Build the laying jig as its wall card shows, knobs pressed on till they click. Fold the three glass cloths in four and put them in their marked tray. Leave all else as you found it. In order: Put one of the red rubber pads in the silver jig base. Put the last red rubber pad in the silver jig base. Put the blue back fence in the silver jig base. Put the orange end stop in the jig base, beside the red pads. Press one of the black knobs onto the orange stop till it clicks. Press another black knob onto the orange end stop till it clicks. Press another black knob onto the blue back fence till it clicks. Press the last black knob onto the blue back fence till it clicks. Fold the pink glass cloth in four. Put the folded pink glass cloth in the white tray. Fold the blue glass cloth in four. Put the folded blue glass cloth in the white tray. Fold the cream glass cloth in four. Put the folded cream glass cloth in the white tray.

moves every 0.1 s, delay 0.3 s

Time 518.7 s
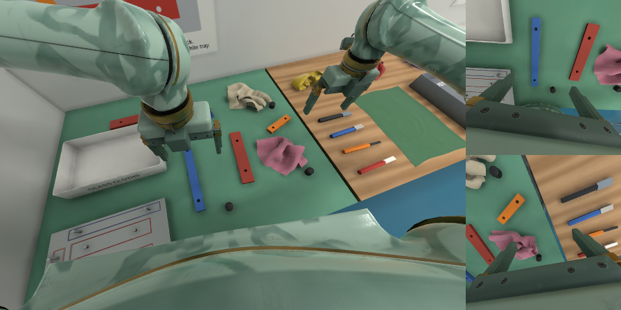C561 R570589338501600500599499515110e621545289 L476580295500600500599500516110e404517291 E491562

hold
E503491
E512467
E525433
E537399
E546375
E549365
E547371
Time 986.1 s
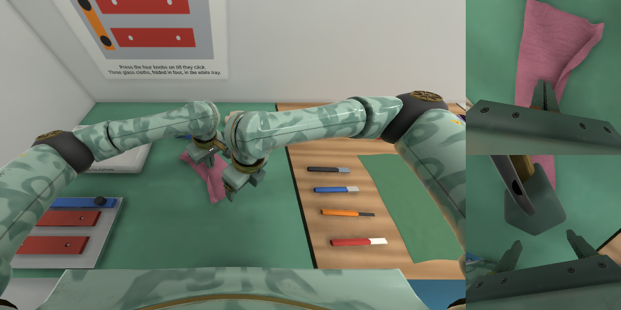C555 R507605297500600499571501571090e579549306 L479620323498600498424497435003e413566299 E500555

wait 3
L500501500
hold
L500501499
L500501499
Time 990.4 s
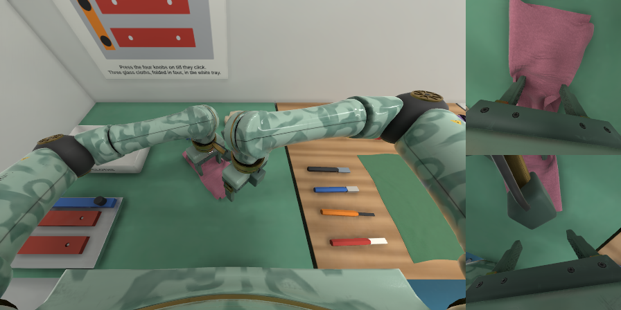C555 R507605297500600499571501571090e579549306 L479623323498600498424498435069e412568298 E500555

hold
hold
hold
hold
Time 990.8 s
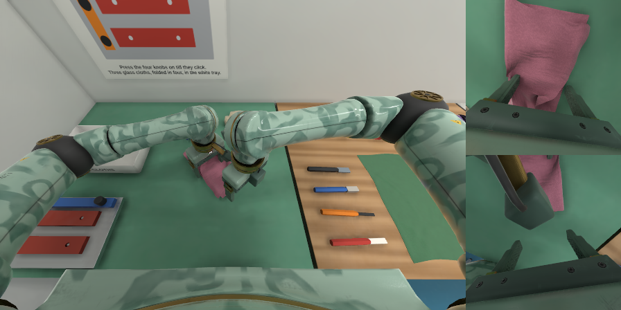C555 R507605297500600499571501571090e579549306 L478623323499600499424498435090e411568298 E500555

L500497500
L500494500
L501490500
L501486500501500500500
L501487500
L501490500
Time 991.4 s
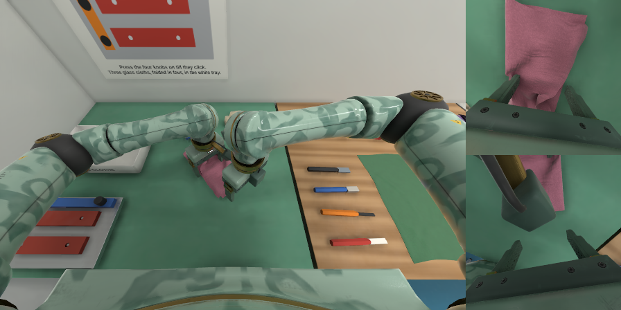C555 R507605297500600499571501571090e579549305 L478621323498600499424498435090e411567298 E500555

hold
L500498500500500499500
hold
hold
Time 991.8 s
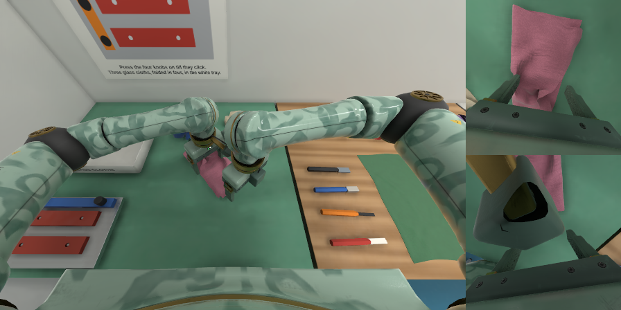C555 R507605297500600499571501571090e579549306 L479616323499600500424499435091e411564299 E500555

L500500500500500500460
L500500500500500500460
L500499499500500500460
L500499499500500500460
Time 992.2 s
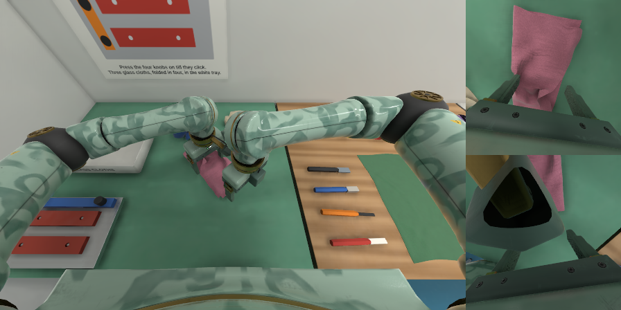C555 R507605297500600499571501571090e579549306 L479616323499600499424499435085e411564299 E500555

L500499500500500501477
L500500500
L500500500500500500500
L499499503
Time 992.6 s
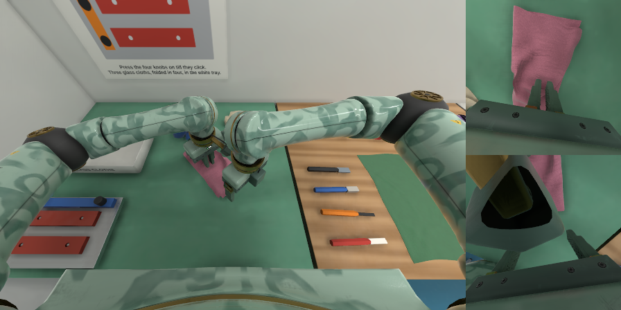C555 R507605297500600499571501571090e579549306 L479616323499600499424499435002e411564299 E500555

L498497508
L497495514
L496494517
L495494518
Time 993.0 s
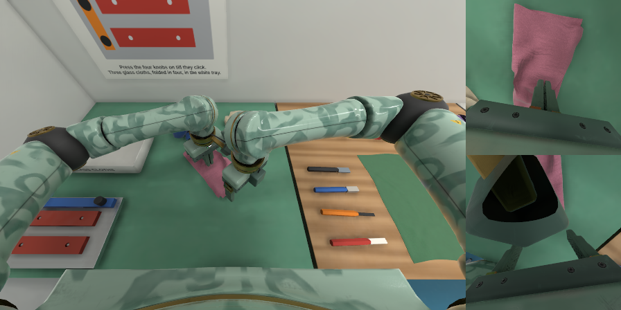C555 R507605297500600499571501571090e579549306 L479616324499600499424499435002e411563299 E500555

L495496518
L495501517
L495507516500500501500
L496513510
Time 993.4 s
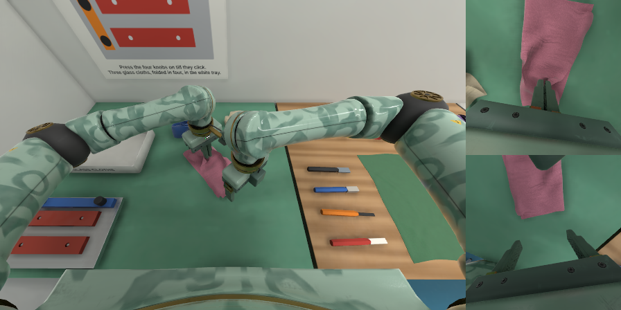C555 R507605297500600499571501571090e579549306 L477614331499600499424499435002e412562300 E500555

L498516505
L499515502
L500511500500500500500
hold
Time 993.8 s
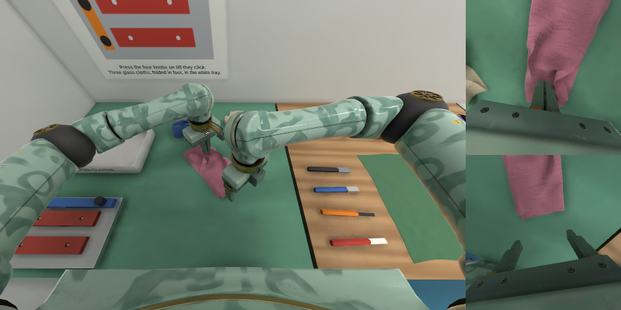C555 R507605297500600499571501571090e579549305 L475618337498600498424497435002e414563300 E500555

L500501499
L500500499
hold
hold
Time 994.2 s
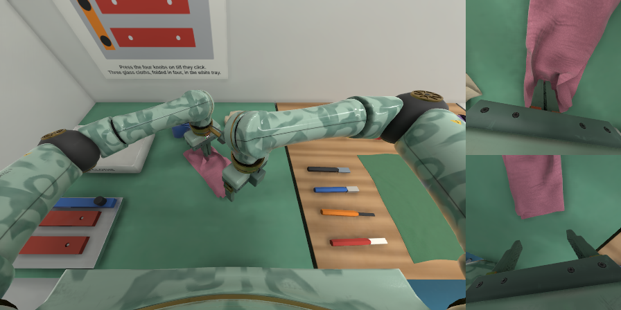C555 R507605297500600499571501571090e579549306 L475622337498600498424497435002e415566300 E500555

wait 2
L500500500
L500501500
hold
L500501499
L500502499
hold
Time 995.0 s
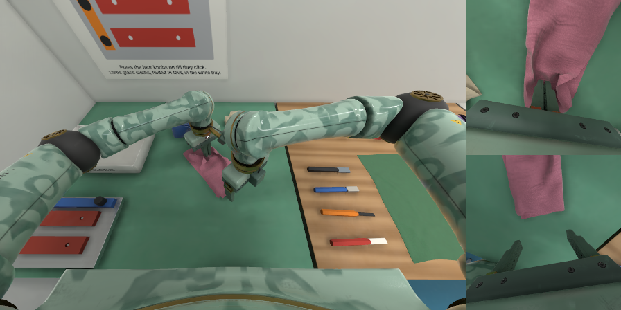C555 R507605297500600499571501571090e579549306 L475622337498600498424497435002e415566299 E500555

L500501500
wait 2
L500501499500500500520
L498501498
L496501497
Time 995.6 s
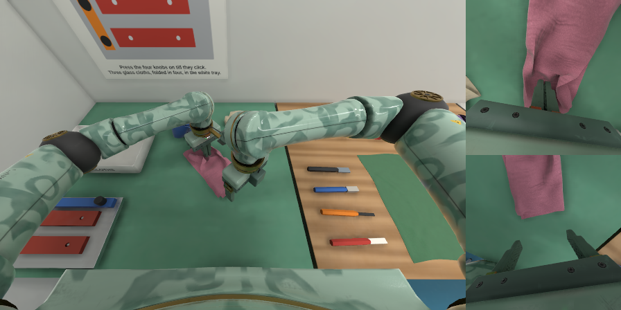C555 R507605298500600499571501571090e579549306 L475623337498600499424498435002e415567299 E500555

L497501497
hold
hold
hold
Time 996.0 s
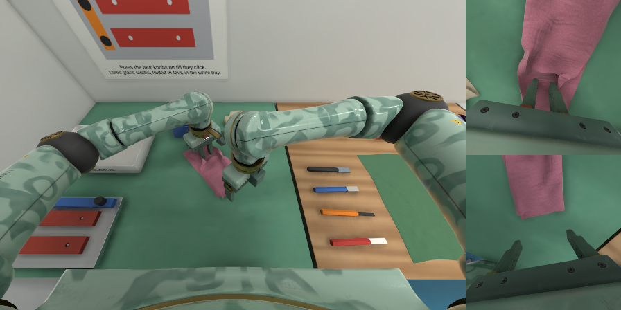C555 R507605297500600499571501571090e579549306 L474623337498600499424498435023e414567299 E500555

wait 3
L499501498500500500519
L497501497
L496501496
L498501498499500501500
hold
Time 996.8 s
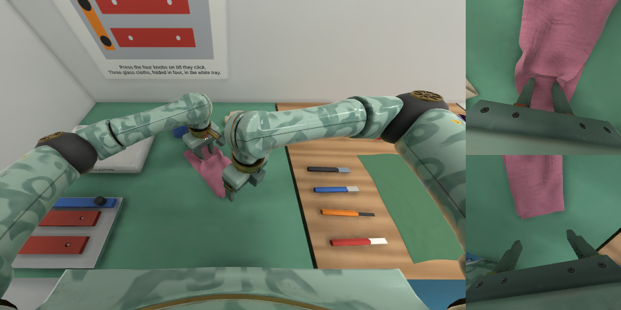C555 R507605298500600499571501571090e579549306 L474623336498600499424498435041e413567299 E500555

hold
hold
hold
hold
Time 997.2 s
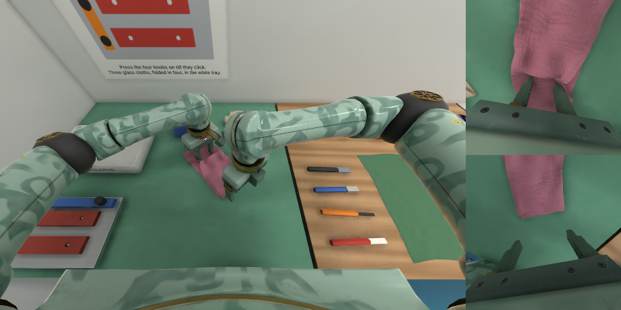C555 R507605297500600499571501571090e579549306 L473623336498600499424498435042e412566298 E500555

L498501498500500500520
L496501496
hold
L498501498
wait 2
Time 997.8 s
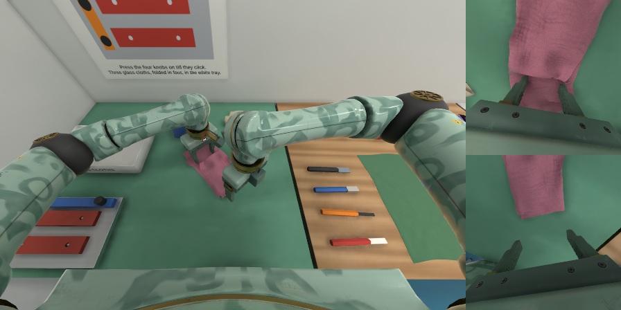C555 R507605297500600499571501571090e579549306 L472623335498600499424498435062e411567298 E500555

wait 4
L498501498499499501519
L497501496
L496501496
hold
hold
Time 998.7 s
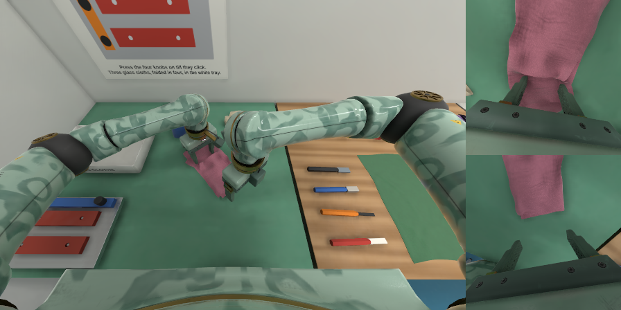C555 R507605297500600499571501571090e579549306 L472623335498600499425498434076e411567298 E500555

hold
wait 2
L498501498500500500519
L496501497
L497501497
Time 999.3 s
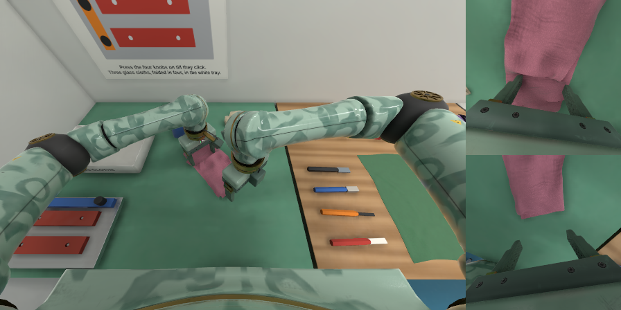C555 R507605297500600499571501571090e579549306 L471623334498600499425498434081e410566297 E500555

L498501498499500501500
hold
hold
hold
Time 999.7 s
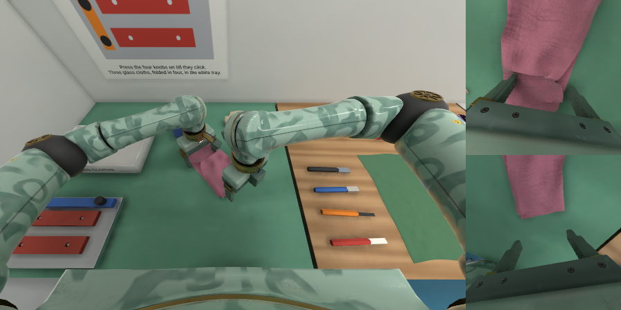C555 R507605297500600499571501571090e579549306 L470623333499600499425499434100e409567297 E500555

hold
L500496499500500500500
L499492499
L499486500
L500481501500501499500
L500480504
L499480506
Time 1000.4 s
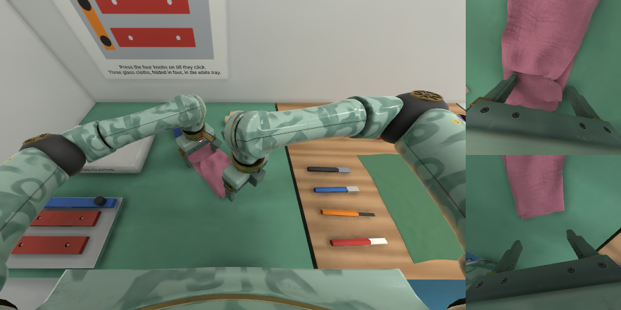C555 R507605297500600499571501571090e579549306 L470621333499600499425499434100e408566297 E500555

L498481508
L498482510
L498486508
L499489506
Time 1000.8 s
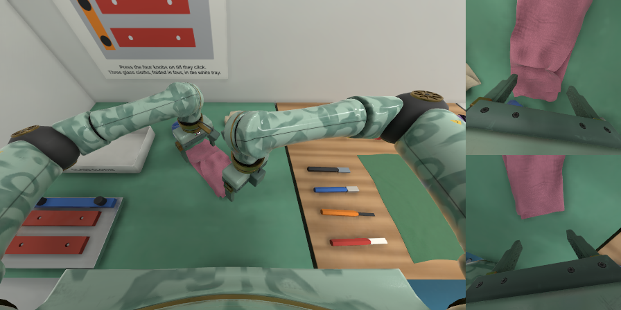C555 R507605297500600499571501571090e579549306 L470613335500600499424499435100e407561298 E500555

L499494503
hold
hold
hold
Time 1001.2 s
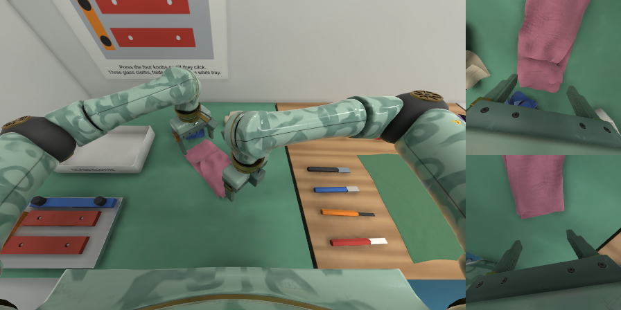C555 R507605297500600499571501571090e579549306 L469607338500600499424499435100e408557300 E500555

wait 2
R497502501500501500460 L499501498500500500460
R493504504500501500460 L497504495500500500460
R488506507500501500465 L494507493500500500460
R485508509500502500500 L493508491501500500460
R484509510501502500500 L492509490501499500460
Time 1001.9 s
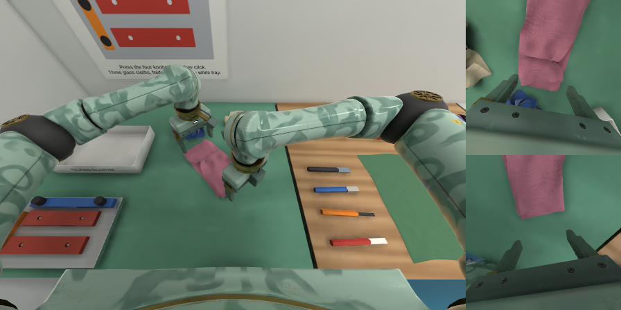C555 R507606298500600499571501570075e579549306 L469607338500600499424499435082e408557300 E500555

R484509510501502500500 L492509490500499500480
R484508510501503500500 L493509491
R484509510 L494510491
R486510509501502500500 L495511493
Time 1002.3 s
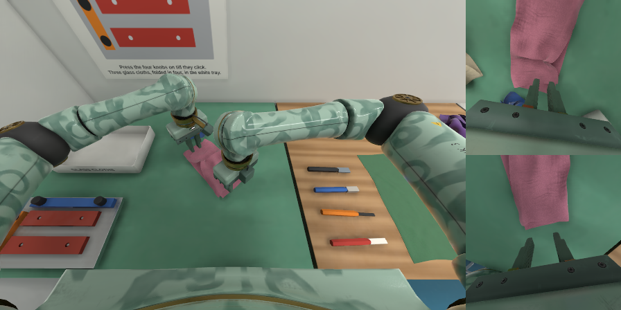C555 R501609301500600499573501569040e573551306 L466611335500600500424500435017e404559298 E500555

R488512507500502500500 L496512496
R492515505 L498514498
R497517502 L500514499
R500516500e500516495 L501512499
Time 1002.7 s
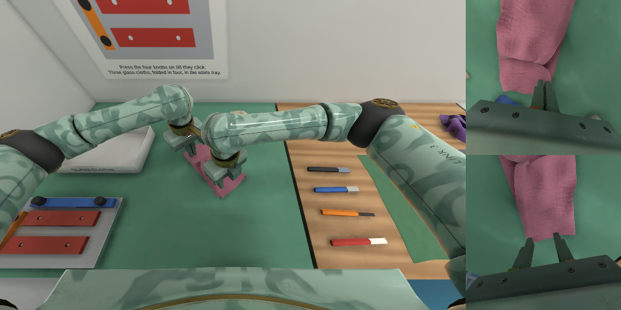C555 R495613306500600500575500566040e566554307 L463615332500600500425500434003e401561295 E500555

R500512499 L500508499
R500506499 L500504500
R500502499
hold
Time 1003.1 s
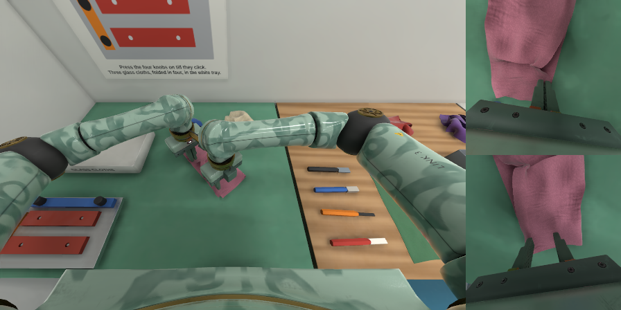C555 R493620307500600499576500565040e564559305 L463621331500600500424499434003e401565293 E500555

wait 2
L500500499
R500500500
R500501500 L500501499
hold
L500501500
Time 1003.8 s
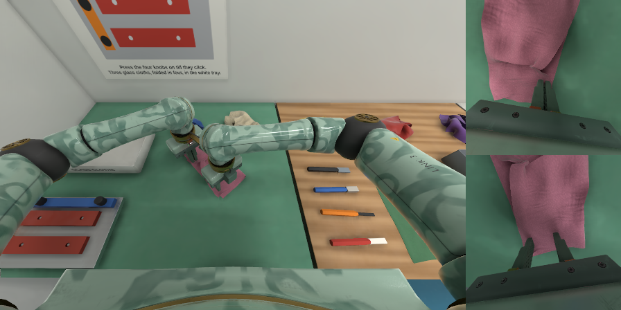C555 R493622307500600500576500565040e564561305 L463622331500600500424499434003e401566293 E500555

R500500499
R500501499 L500501500
hold
hold
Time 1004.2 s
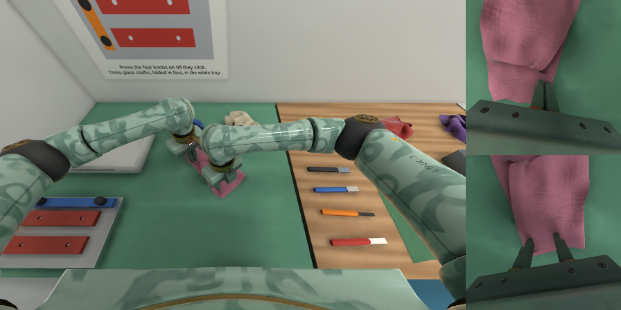C555 R493622307500600500576500565040e564561305 L463623331500600500424499434003e401566293 E500555

R500501500
hold
R501501499 L498501503
R502501498 L496500506
R502500498 L494500507
R502500498 L494501508
R502501498 L494500508
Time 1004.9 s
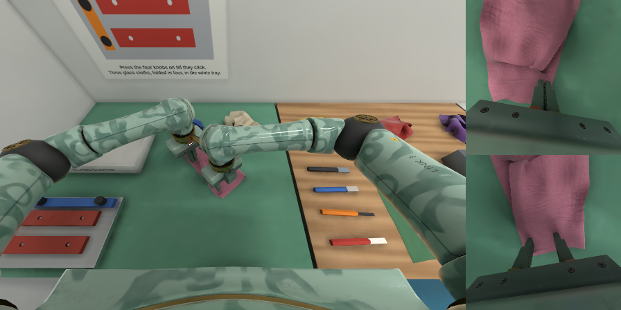C555 R493622307500600500576500565040e564561305 L463623332500600500424499435003e401566293 E500555

R502501497 L494500507
R502501497 L494501507
R502500497 L495501507
R502500498 L495500508
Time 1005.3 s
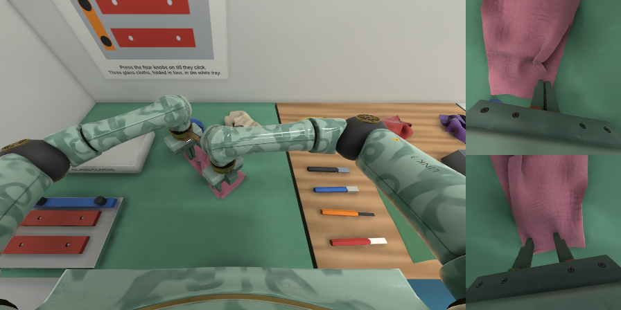C555 R493622307500600500576500565040e565561305 L460623335500600500424499434003e401566293 E500555

R502501499 L495500508
L496501505
R501501499
hold
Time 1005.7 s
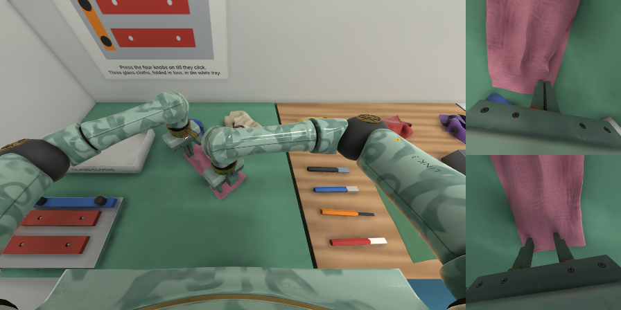C555 R494622306500600500576500565040e566561305 L458623338500600499425499434003e401566293 E500555

hold
R501497499 L500497500
R501493499 L500493500501500500500
R500487500 L500487499
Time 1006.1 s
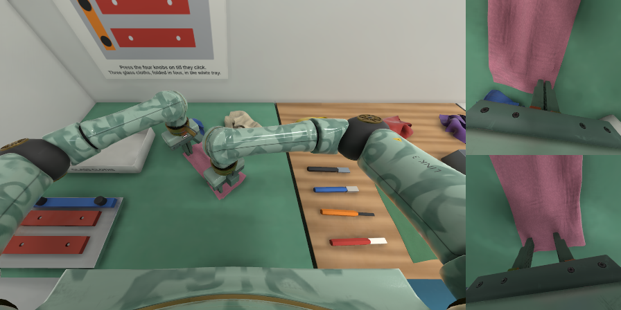C555 R494622306500600500576500566040e566561305 L457623339500600500424500435003e401566294 E500555

R500484500 L500484499
R500485500501501500500 L500485500
R501489500 L500489500
R500494499500500500500 L500494499
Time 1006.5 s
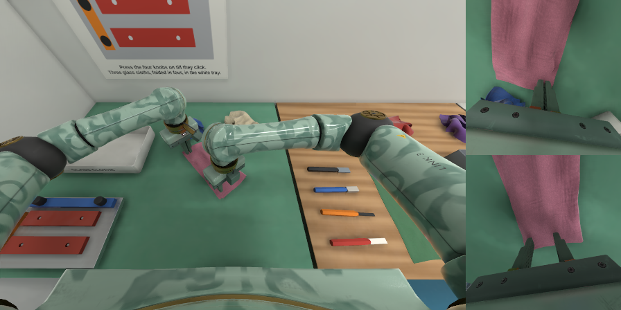C555 R494619305500600500576500565040e566559305 L457619339500600500424500435003e401564294 E500555

R500498499
hold
hold
hold
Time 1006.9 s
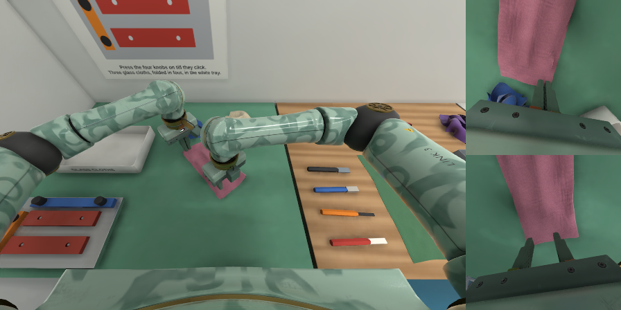C555 R495615305500600500576500565040e566556306 L457616339500600500424500435003e400561294 E500555

R503497498500500500540 L504496501500500500540
R507493497500500500540 L507492502500500500540
R511489495500500500540 L512488503500500500540
R514486494500500500534 L515486504500500500540
R516485493 L516484504500500500540
R515485493 L515485504500500500533
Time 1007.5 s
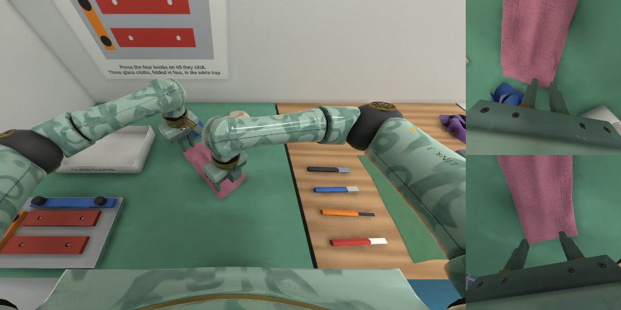C555 R496614305500600500576500565076e568555306 L459614340500600500424500435039e401561295 E500555

R512487495 L513487503
R509491496 L509490502
L505494501
hold
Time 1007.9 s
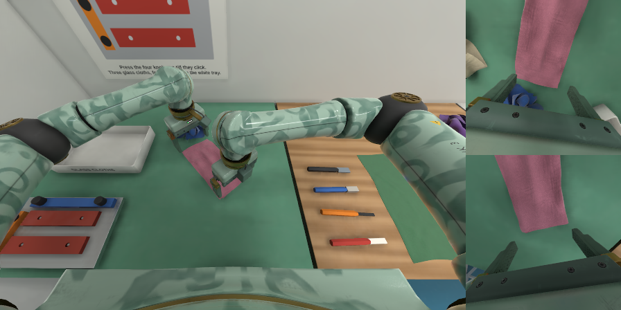C555 R502608302500600501576500565110e574550307 L465608342500600500424500434110e406557299 E500555

hold
hold
hold
R503498501500500500460 L500500500500496500460
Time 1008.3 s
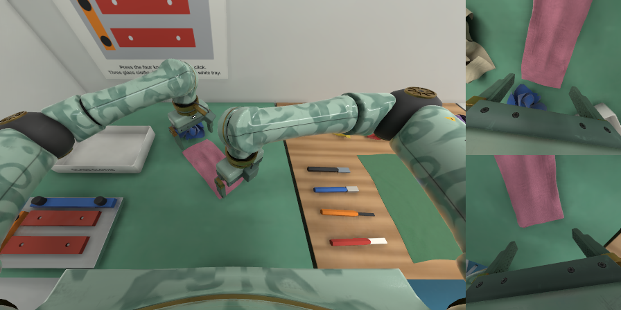C555 R504606301500600500576500565110e576548306 L467605342500600500424500434110e408555301 E500555

R506496503500499500460 L499501500500492500460
R509494506500498500460 L499501501500487500460
R510494507500498500477e512499498 L499501501500483500477
R512493508e513500497 L498502502500480500500
R512493508500498500500 L498503501500480500500
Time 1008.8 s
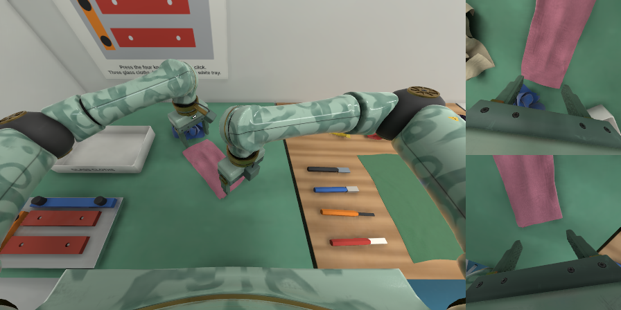C555 R505605302500600500576500565073e577547306 L467606342500600500428500430070e408555301 E500555

R512493508 L498502501500481499500
R512493508500498500500 L499501501500481500500
R512493508500498500500 L499501502500481500500
R512493509500498500500 L499502502500481500500
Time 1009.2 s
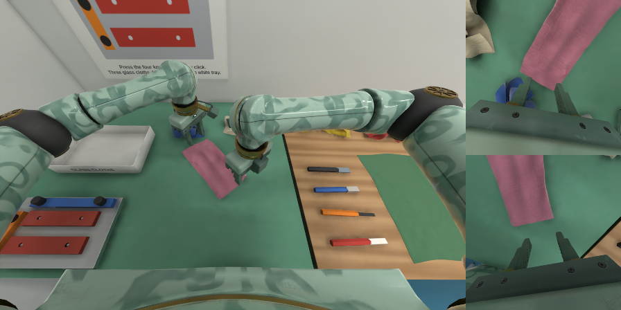C555 R510602305500600500574500567050e582547305 L466607343500600500449500414047e408554301 E500555

R511494509 L498502501500481500500
R511494509500498500500 L498502501500481500500
R511494509 L498502501500481500500
R511494509500498500500 L499503501500481500500
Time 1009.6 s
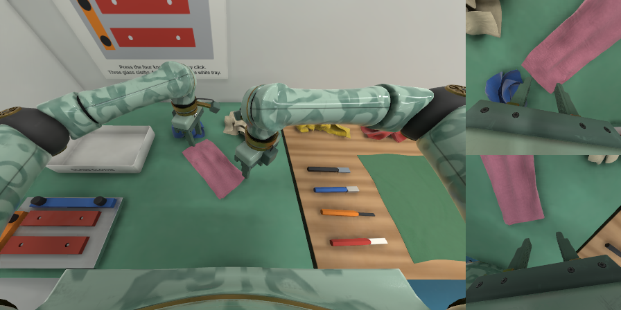C555 R515599309499600500572501569050e587545303 L466607344500600500475500403047e407553301 E500555

R511495509501498499500 L499504501500480499500
R511495510501498499500 L499505501500480499500
R511495510500498500500 L499506500499481500500
R511495510500498500500 L500507500499481500500
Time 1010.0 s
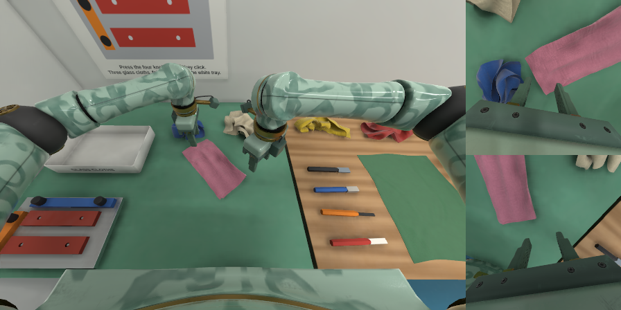C555 R520597313499600499570501571050e591544302 L465609345500600500503500400047e407552301 E500555

R511495510500498500500 L500508500500481500500
R511495511500498500500 L500509500500481500500
R511495511500498500500 L500509499500481500500
R511496510500498500500 L500509499500481500500
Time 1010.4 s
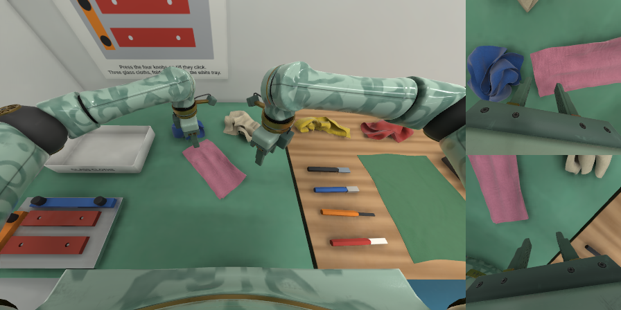C555 R524595317500600500568500573050e595543300 L465611345501600500531500405047e407552301 E500555

R509496508500498500500 L500507499500485500500
R506497505 L500505499500489500500
R503498503501499500500 L500502499500494500500
hold
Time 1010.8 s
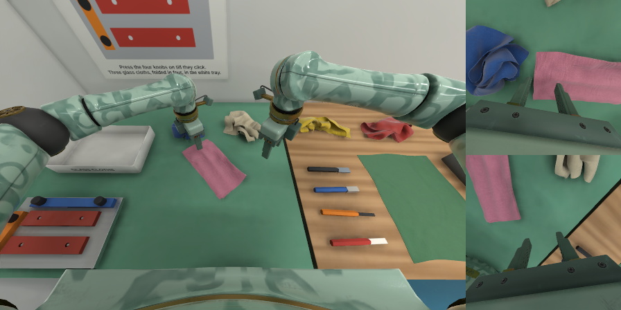C555 R529593322500600500566501575050e598542299 L465615345501600500557500418047e407553301 E500555

L500499500
hold
hold
hold
